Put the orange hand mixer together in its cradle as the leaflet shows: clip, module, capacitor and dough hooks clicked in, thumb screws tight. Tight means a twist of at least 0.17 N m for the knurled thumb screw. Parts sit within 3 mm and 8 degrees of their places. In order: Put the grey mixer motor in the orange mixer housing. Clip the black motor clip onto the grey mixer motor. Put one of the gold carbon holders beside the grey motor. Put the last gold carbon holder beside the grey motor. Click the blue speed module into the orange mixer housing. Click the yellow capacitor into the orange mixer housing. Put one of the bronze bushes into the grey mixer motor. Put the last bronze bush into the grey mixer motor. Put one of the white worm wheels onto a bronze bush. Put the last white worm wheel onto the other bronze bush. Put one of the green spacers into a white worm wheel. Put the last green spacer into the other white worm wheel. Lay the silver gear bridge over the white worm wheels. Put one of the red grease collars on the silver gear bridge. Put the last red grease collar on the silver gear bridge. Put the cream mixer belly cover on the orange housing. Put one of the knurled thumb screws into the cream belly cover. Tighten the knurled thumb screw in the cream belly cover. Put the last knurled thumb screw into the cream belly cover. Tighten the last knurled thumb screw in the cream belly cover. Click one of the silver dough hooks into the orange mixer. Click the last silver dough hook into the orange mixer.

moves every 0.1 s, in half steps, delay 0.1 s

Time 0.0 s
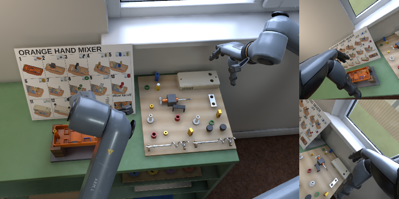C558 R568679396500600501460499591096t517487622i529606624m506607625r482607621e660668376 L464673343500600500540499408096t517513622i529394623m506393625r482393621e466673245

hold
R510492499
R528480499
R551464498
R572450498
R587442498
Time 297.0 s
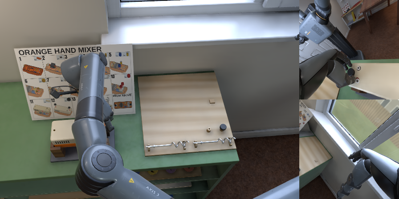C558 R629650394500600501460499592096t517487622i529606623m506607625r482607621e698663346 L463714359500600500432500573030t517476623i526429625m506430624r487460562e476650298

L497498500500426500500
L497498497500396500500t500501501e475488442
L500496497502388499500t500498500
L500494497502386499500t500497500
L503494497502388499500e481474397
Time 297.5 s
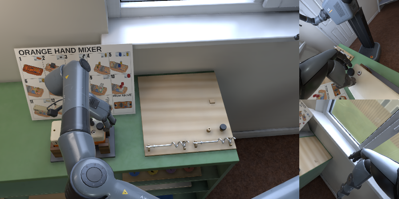C558 R629650394500600501460499592096t517487622i529606623m506607625r482607621e698663346 L463714359499600500401499516034t517480624i526429625m506430624r487460566e471648287

L502494499502386499500
L502494499503386497500t500499500
L502496499503392497500e504482398
L502496499502402499500
L503496500502410499500
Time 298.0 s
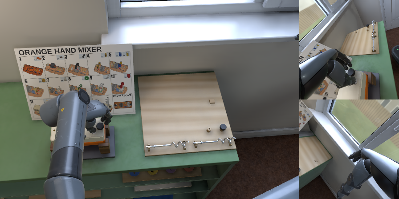C558 R629650394500600501460499591096t517487622i529606623m506607625r482607621e698663346 L463713358500600499435499424031t517477623i526429625m506430624r487460566e469643260

L504498502503418500500
L504498502503424500500
L503500500503426500500
L501502502503426500500
L503502503501426502500
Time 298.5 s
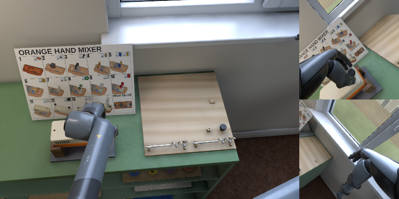C558 R629650394500600501460499592096t517487622i529606623m506607625r482607621e698663346 L463713358500600499506499400031t517477623i526429625m506430624r487460566e470643247

L501502502500416500500
L501502502500406500500e496490538
L501502502501398502500
L500502503501392502500
L498504501500388500500e504474601
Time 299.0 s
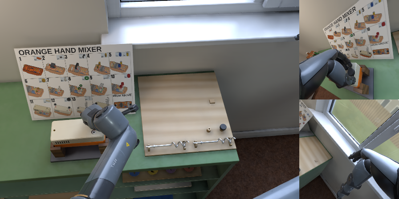C558 R629650394500600501460499592096t517487622i529606623m506607625r482607621e698663346 L463714358501600500576499435031t517477623i526429625m506430624r487460566e469642254

L498504501497388500500
L500502500497388500500
L502504499497390500500e523490602
L502502499497426500500
L503500500497470500500
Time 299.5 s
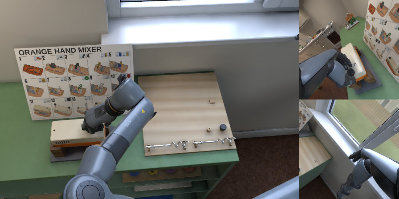C558 R629650394500600501460499592096t517487622i529606623m506607625r482607621e698663346 L463714358501600501595499532031t517477623i526430625m506430624r487460566e472638280

hold
L500500497
L499500498500500500500
L500502500
hold
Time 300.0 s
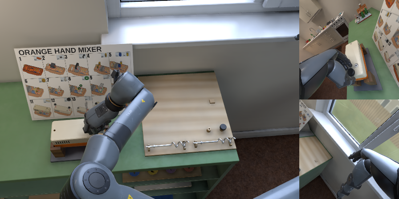C558 R629650394500600501460499592096t517487622i529606623m506607625r482607621e698663346 L463714358500600500590500544031t517477623i526430625m506430624r487460566e474638283

Lt500499500i500501500m500501500
Lt500493500i500505500m500505500
Lt500490500
Lt500496500i500505500m500505500
Lt500502500i500505500m500505500
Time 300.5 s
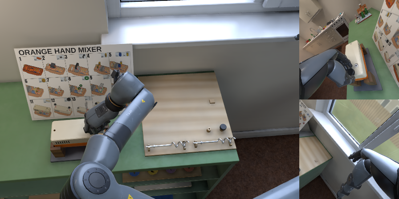C558 R629650394500600501460499592096t517487622i529606623m506607625r482607621e698663346 L463715358500600500590500544023t517473624i525432625m506433624r487460566e474638283

Li500505500m500504500
Lt501490498i500504499m500503499
Lt502477493i499509496m500507496r500500497
Lt504468488i499514495m500512494
Li499514495r500500497
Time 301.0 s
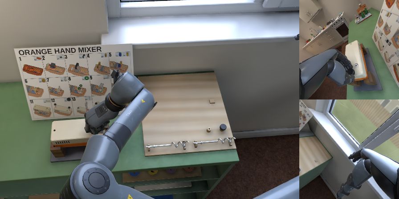C558 R629650394500600501460499592096t517487622i529606623m506607625r482607621e698663346 L463715358500600500590500544017t517471623i525436624m506438624r487460566e474638283

L499500498500502500500t504471489i499515495r500500497
L499500498500536500500
L499500498500578500500r500500497
L500500500500602500500
L500500500500606500500r500499497e484512400
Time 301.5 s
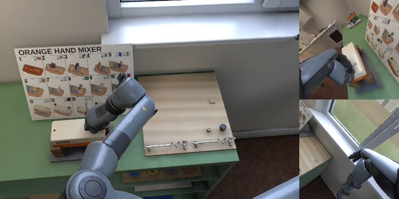C558 R629650394500600501460499592096t517487622i529606623m506607625r482607621e698663346 L463715358500600500598500518016t516469623i525436624m506438624r487460561e472638277

L500500500502608499500
L501500502502608499500
L503500500500606500500m500512494r500499498
L503500500500602500500
L503500500502594499500
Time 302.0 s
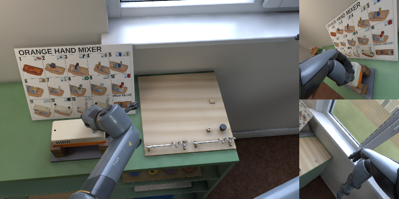C558 R629650394500600501460499591096t517487622i529606623m506607625r482607621e698663346 L463715358500600499569499428016t517469623i525436624m506438624r487458558e469643252

L503500500502586499500
L503500500500576500500
L503500500500568500500
L503500500500564500500e500486521
L504500502500560500500
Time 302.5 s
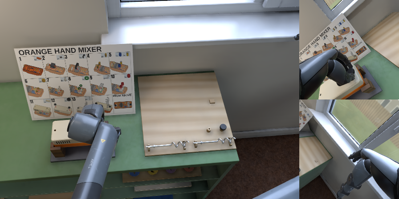C558 R628650394500600501460499591096t517487622i529606623m506607625r482607621e698663346 L463715358500600499501499400016t518469623i525435624m506438624r486458556e470644247

L504500502500560500500
L506500500500560500500t500472488i499517494r500499500
L506500500500548500500
L507500499500534500500
L507500499498526501500t497473489m500511495
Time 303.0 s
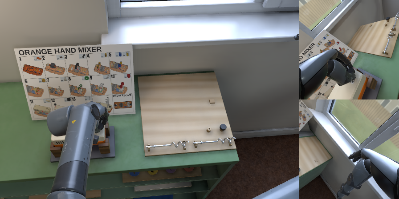C558 R628650394500600501460499592096t517487622i529606623m506607625r482607621e698663346 L462715358500600500453500412015t521468623i525435625m506439623r486457556e469642255

L507500499498524501500
L502498499500494500500
Lt496473488
hold
hold
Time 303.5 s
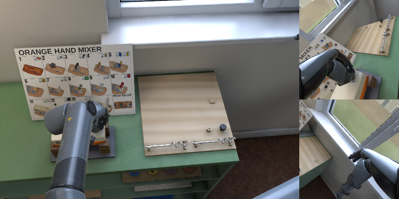C558 R629650394500600501460499592096t517487622i529606623m506607625r482607621e698663346 L462715358500600501448501415015t520468623i525435625m506438624r486457556e469642256

hold
Lt497482494i499511497m500508497
Lt499496499i500503499m500502499
Lt500501500i500499500m500499500
Lt500501500i500499500m500498500
Lt499501500i500498500m500498500
Lt499502500i500498500m500498500
Lt499506500i500495500m500494500r500501502
Lt498506500i500497500m500493500r500501505
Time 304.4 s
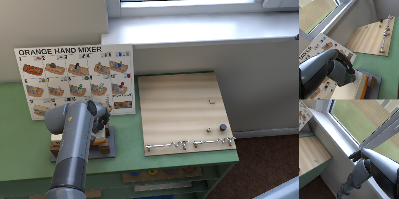C558 R629650394500600501460499592096t517487622i529606623m506607625r482607621e698663346 L463714358500600500447500415022t520472623i525432625m506435624r486457556e469642256

Lt498504500m500495500r500501505
Lt498501500r500501505
Lr500501505
Lr500501504
Lr500501503
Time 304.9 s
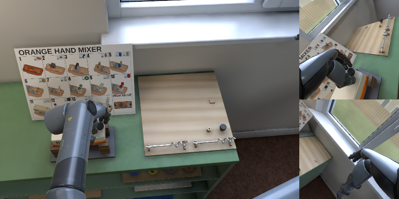C558 R629650394500600501460499592096t517487622i529606623m506607625r482607621e698663346 L463714358500600500447500415031t517477624i526429625m506429624r487459564e469642256

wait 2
Lt500502500i500498500m500498500
hold
L501494502
L503478500
L514466501502498499500
L542478506502496499500
